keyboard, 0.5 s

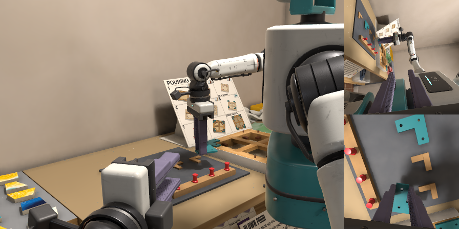R 88 379 1112, 3 100 2, -27 -1 96, 27. L -7 207 505, 32 0 95, -1 -100 0, 30. Base. Camera 458, 0 23 97, 100 2 0

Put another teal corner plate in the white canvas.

R> d61 w5 e21 x27
